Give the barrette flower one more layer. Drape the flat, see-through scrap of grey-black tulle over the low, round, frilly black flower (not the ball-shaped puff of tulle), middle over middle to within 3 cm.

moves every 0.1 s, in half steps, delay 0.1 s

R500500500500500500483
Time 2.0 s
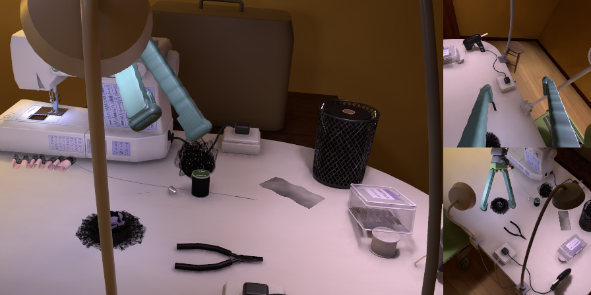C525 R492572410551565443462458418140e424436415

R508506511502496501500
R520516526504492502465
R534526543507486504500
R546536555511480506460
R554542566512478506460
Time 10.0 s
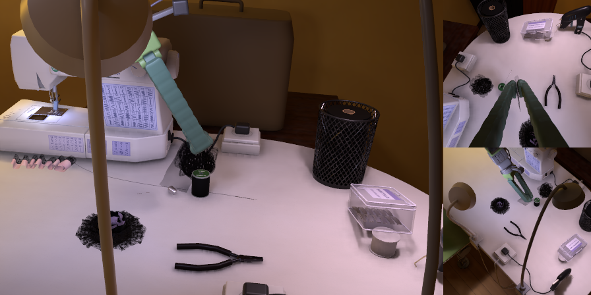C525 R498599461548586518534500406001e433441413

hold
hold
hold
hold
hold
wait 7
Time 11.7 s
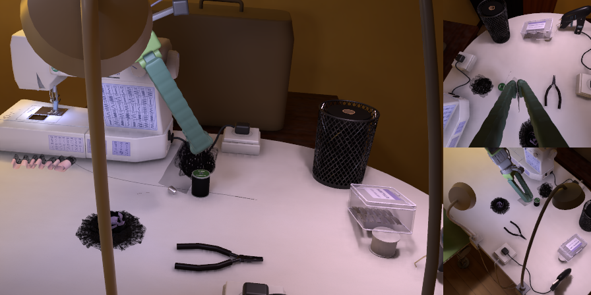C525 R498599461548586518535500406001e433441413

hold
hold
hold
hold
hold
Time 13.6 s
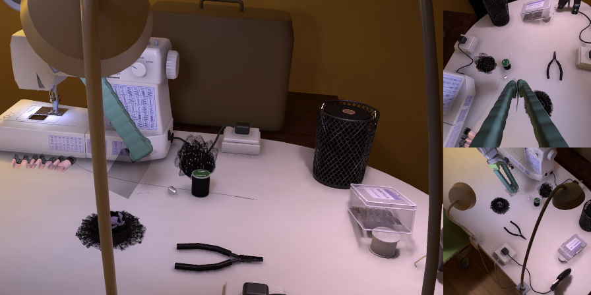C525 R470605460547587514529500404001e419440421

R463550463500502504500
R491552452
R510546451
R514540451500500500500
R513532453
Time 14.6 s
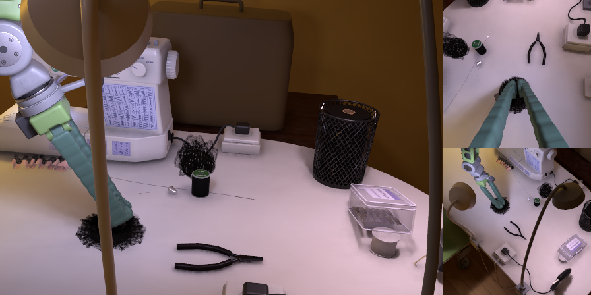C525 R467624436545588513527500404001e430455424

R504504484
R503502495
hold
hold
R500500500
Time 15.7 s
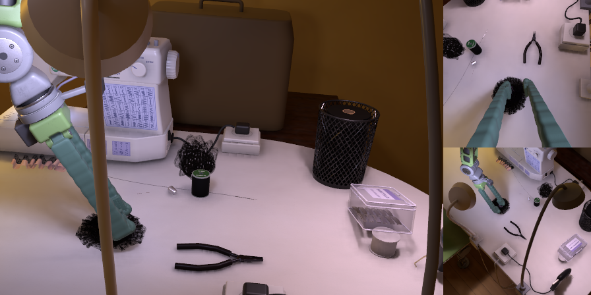C525 R468625433545588513527500404034e431455423

R492458498500500500535
R481436497
R471422499498500499540
R462420500498500499540
R455426504500500500540
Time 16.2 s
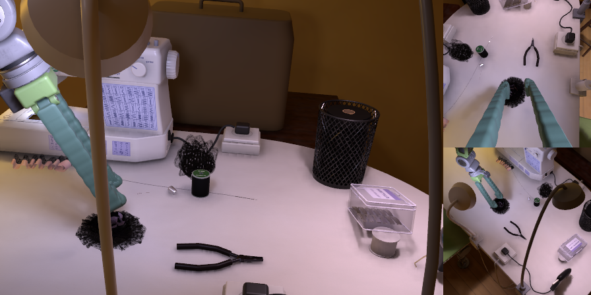C525 R462607433545588513528500404050e422438418

R458440507500502500540
R466456509499502502540
R480478508499500502536
R495494502
hold
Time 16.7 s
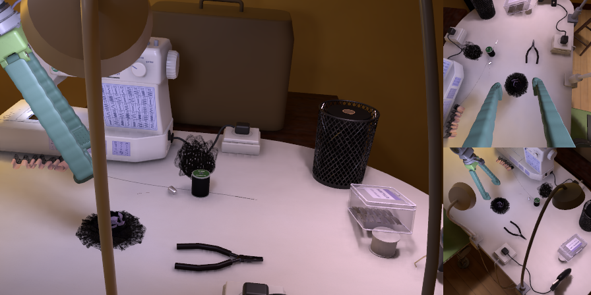C525 R454597435545588513527500404095e413428414

R500500500
hold
hold
hold
hold
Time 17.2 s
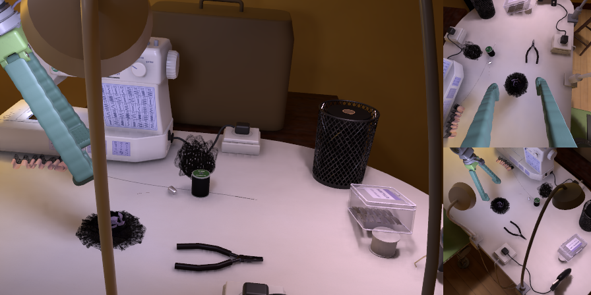C525 R454597435545588513527500404104e413428414

hold
hold
hold
hold
hold
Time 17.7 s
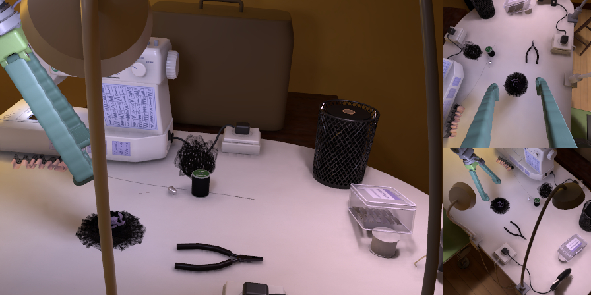C525 R454597435545588513527500404104e413428414

done
